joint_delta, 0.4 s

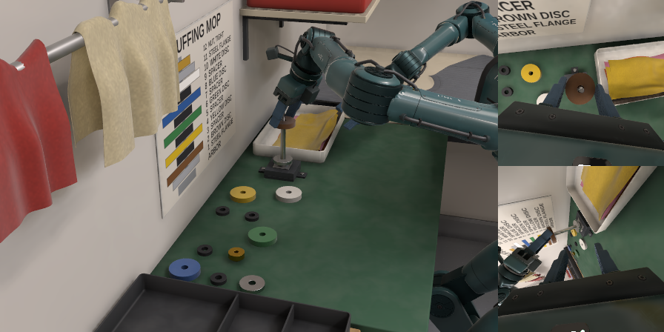R joints 104 69 -115 133 -135 21 -44, 448 -122 113, 59 66 -46, -31 -35 -89, 50. L joints 104 16 -95 82 85 -73 -133, 574 4 145, 40 -15 -90, -35 -94 0, 53. Torso joints 276. Base. Camera 229 1330 700, 28 -85 -44, -95 -30 -1

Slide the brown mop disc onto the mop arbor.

R503500499500503501498500 L486501471512486533516498 T499 B500500500
